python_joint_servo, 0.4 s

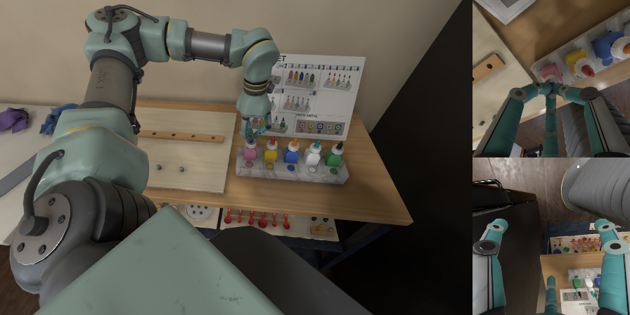R joints 155 48 -138 130 -80 88 123, 335 -254 1122, 0 0 -100, 0 100 0, 142, tips 0 -82 147, 71 41 147, -71 41 147. L joints 112 56 -112 111 -110 99 -34, 453 308 998, 0 0 -100, 57 -82 0, 7, tips 0 11 145, 8 -3 145, -12 -7 145. Torso joints 369. Base. Head 41 49. Camera 83 51 1401, 50 43 -75, 65 -76 0
right.servo_j([2.705, 0.832, -2.401, 2.261, -1.399, 1.534, 2.149])
right.gripper.move(0.142)
right.move_thumb(0.000, -0.082, 0.147)
right.move_index(0.071, 0.041, 0.147)
right.move_middle(-0.071, 0.041, 0.147)
left.servo_j([1.956, 0.984, -1.962, 1.929, -1.923, 1.722, -0.595])
left.gripper.move(0.007)
left.move_thumb(0.000, 0.011, 0.145)
left.move_index(0.008, -0.003, 0.145)
left.move_middle(-0.012, -0.007, 0.145)
torso.move(0.369)
base.move(0.000, 0.000, 0.000)
head.move(0.712, 0.849)

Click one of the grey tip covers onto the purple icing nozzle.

right.servo_j([2.708, 0.833, -2.400, 2.263, -1.399, 1.534, 2.151])
left.servo_j([1.956, 0.986, -1.962, 1.934, -1.925, 1.721, -0.593])
left.gripper.move(0.000)
left.move_thumb(0.000, 0.008, 0.143)
left.move_index(0.004, -0.001, 0.142)
left.move_middle(-0.006, -0.004, 0.142)
head.move(0.710, 0.849)
